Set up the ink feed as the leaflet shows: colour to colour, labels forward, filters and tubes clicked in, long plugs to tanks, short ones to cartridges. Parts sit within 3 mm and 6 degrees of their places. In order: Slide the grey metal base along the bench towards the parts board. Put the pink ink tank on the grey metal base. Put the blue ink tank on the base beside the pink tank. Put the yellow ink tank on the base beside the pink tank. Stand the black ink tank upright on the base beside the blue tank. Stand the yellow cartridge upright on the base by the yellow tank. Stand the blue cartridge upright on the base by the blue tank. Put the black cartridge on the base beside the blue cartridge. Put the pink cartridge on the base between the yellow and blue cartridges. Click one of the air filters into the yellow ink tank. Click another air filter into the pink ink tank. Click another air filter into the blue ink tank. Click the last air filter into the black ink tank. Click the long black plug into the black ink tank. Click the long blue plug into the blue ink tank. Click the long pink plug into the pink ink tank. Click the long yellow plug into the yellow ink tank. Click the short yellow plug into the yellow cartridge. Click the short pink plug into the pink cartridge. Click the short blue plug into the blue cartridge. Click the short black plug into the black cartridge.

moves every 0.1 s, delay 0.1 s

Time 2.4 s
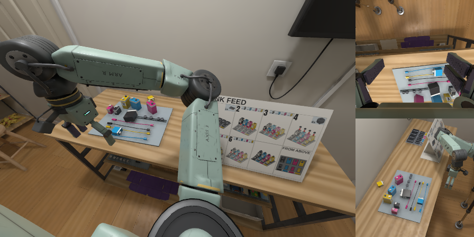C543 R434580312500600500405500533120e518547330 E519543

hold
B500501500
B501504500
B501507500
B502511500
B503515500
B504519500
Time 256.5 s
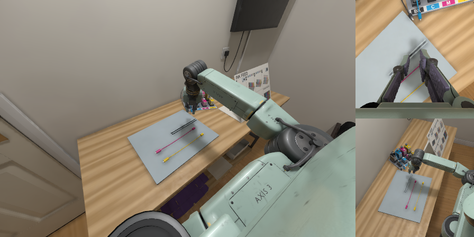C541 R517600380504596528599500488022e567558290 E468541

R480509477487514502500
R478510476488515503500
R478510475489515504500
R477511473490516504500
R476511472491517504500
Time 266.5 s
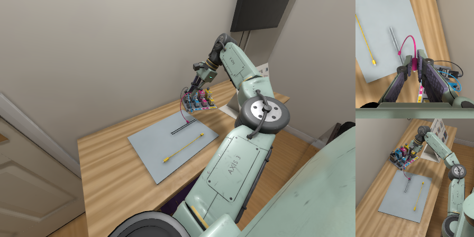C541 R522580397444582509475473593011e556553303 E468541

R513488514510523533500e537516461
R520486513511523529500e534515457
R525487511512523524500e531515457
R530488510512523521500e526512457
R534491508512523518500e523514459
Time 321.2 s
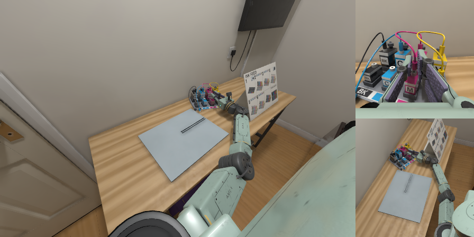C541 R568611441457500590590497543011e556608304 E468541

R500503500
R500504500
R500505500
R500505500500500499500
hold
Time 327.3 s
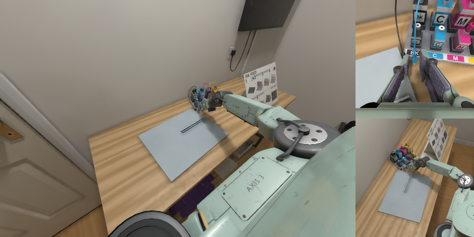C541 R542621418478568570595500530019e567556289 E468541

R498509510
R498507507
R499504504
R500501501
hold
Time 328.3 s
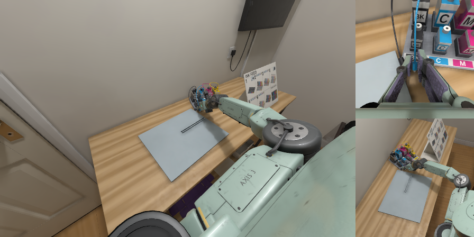C541 R541625421478568570596500530012e566558292 E468541

hold
hold
hold
R502488495504499502500
R505477490509498504500
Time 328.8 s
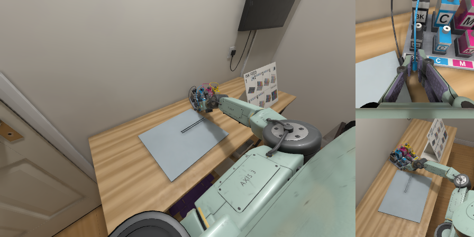C541 R542624421477566572595500530011e567558290 E468541

R508473488513496505500
R508478490516495507500
R511483492518495508500
R514487494518495508500
R518490496518495508500
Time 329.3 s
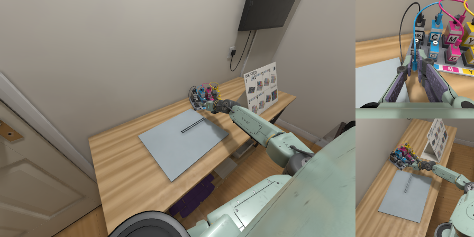C541 R547612416465541584593502537011e578578275 E468541

R520493498518495508500
R522494498518496508500
R521494499518496508500
R518494505517496507500
R512496513515496506500
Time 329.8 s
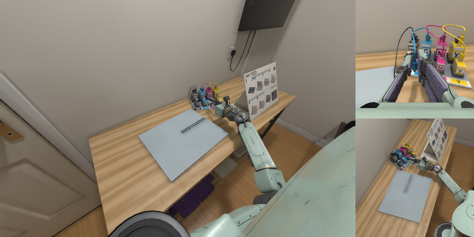C541 R557608416455509589589501545011e572615272 E468541

R502497528510498504500
R493498539
R489499541501501500500
R490501536500501499500
R492501529
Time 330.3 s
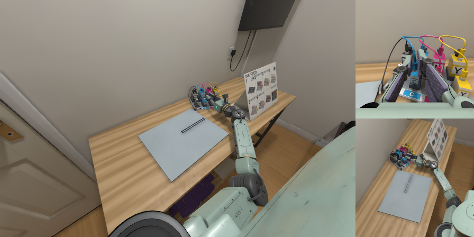C541 R555608433452499588588499548011e562616291 E468541

R494500522500501499500
R497501512
R499500505
hold
hold
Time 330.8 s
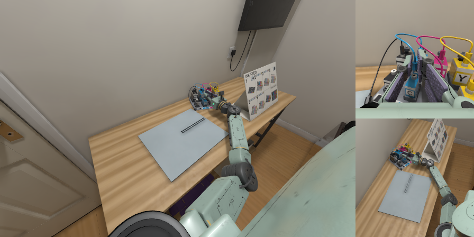C541 R553608439453500588588498547011e558614298 E468541

R499502500501500501500
R499505501
R499506501501500501500
R500506500
hold
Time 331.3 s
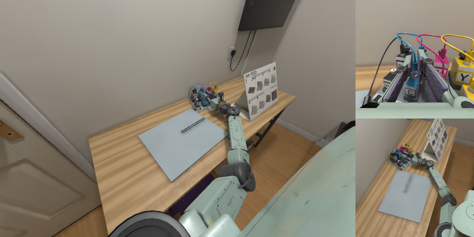C541 R553610439453498588588499547011e557616298 E468541

hold
hold
R500501500
hold
R500502500
R500502500
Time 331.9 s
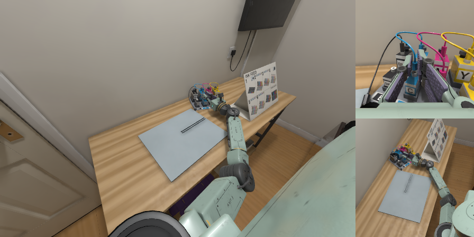C541 R553611439453498588588499547011e557616298 E468541

R500503500
R499504500
R499505500
R500505501
hold
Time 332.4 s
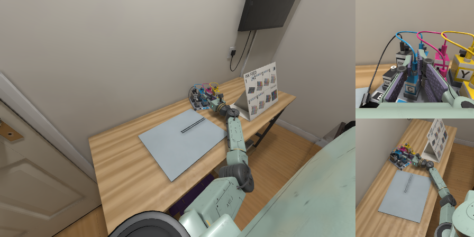C541 R553612439453497588588499547011e556617298 E468541

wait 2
R499506501
R499508501
R499510501
R499510501
hold
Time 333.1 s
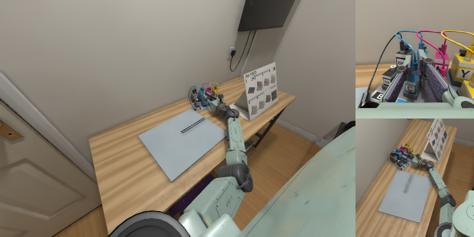C541 R553613439453497588588499547011e556618298 E468541

hold
R499504501
R499501501
R499499501
R499497501
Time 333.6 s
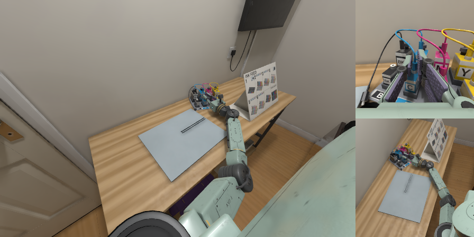C541 R553613439453498588588499547011e556617298 E468541

hold
R500497500
hold
hold
hold
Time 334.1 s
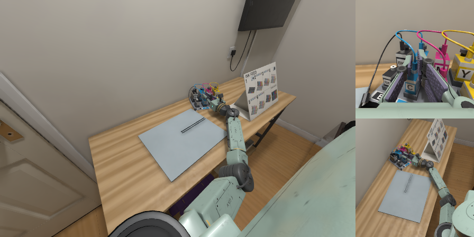C541 R553612439453498588588499547011e556617298 E468541

hold
R500502500
R500504500500500500511
hold
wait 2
R501501499
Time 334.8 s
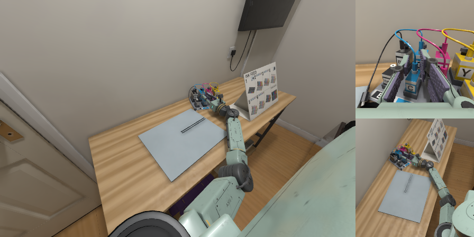C541 R553613439453498588588499547022e556617298 E468541

R504501493
R508500485
R512498477
R514497473
R517494468e517504470
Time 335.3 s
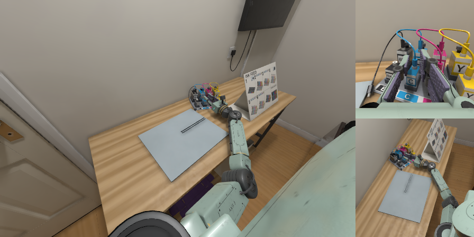C541 R557613432454498589589499546022e561620290 E468541

R519491464e518502467
R518491467e515501470
R515493473
R508496485
hold
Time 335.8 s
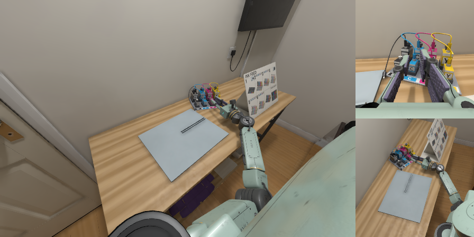C541 R565609416454498589589499546022e567621276 E468541

hold
R499500500
hold
R499500500499499500503
R493501501494499496500
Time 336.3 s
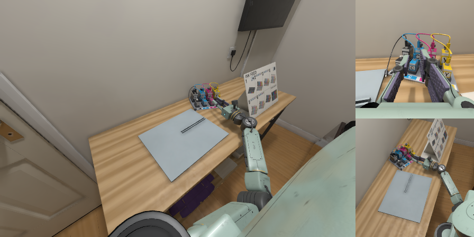C541 R565609416453498588588499547023e567621276 E468541

R486501501488499493500
R482501500485499491500
R482503499484499491500
R481504500483498490500
R482503500483498490500
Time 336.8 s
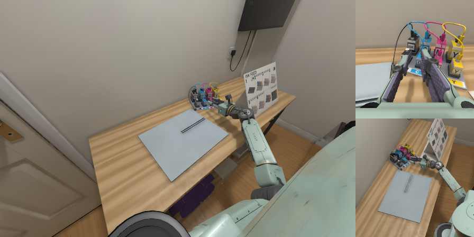C541 R556610416453527584587498549025e575603275 E468541

R481503500483498490500
R481503499483499490500
R481503499483499490500
R482502499483499490500
R481502500483498490500
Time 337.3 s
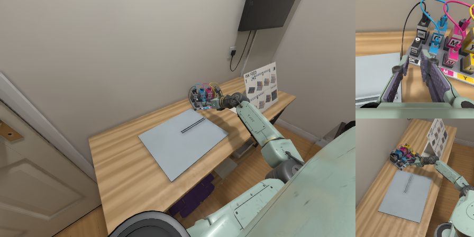C541 R547612416459558570586499552025e575578282 E468541

R482503500483498490500
R481505500483499491500
R481506501484499491500
R483510505488499493500
R488514508493499496500
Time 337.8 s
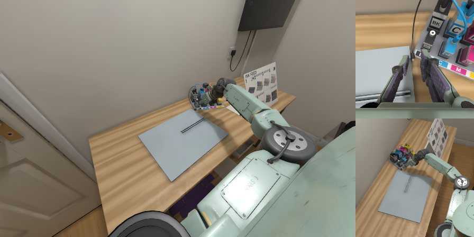C541 R538615416468581550584500554025e565564296 E468541

R493511506497500498500
hold
hold
hold
R497504504495499495493
